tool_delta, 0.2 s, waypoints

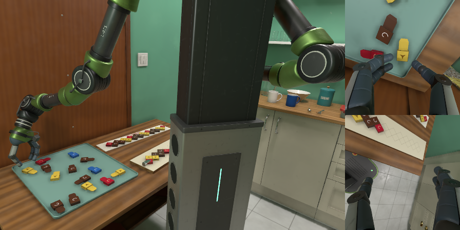R 212 326 986, -17 83 53, 25 -48 84, 126, tips 0 -75 146, 12 74 147, -12 74 147. L -601 510 850, 0 100 0, -35 0 -94, 39, tips 0 29 145, 12 -27 147, -12 -28 147. Base. Camera 570, 1 31 95, 100 -5 0

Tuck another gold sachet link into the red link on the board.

R500500500499501500500i500500500m500500500 L500500524500500500501t500500500i500500500m500500500 B500500500
